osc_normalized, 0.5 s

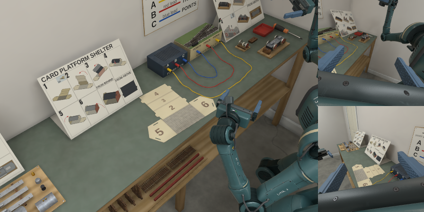R 360 -322 1297, 74 67 -7, 67 -71 20, 110. L 357 115 1141, -4 -100 -7, -100 4 -1, 110. Base. Camera 245 936 1894, 34 -61 -71, -88 -47 -2

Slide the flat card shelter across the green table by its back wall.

[0.222, 0.277, -0.250, -0.076, 0.142, -0.030, -0.40, 0.066, 0.111, -0.119, -0.108, 0.250, 0.118, -0.59, 0.000, 0.000, 0.000]
